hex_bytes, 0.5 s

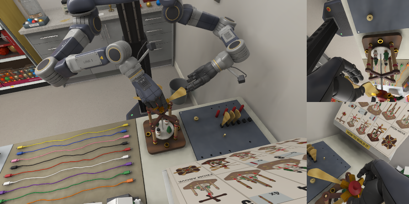R -13 445 385, 25 95 16, 52 1 -86, 33, tips 14 14 124, 15 80 125, 6 43 74, -10 41 66, -21 39 60. L 111 465 469, -86 9 -49, 18 -87 -47, 12, tips 15 -33 124, 24 -60 126, 7 -60 125, -10 -41 66, -22 -40 59. Base. Camera 708, -7 76 65, 100 9 0

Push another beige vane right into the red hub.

7FE7FC7D46B881CC00A8380D7FB80080080080080080080080080080080080080095A8EE629BC88569C6E5F8017F18008007F77F47F380E80080080D7FD800800800800800800
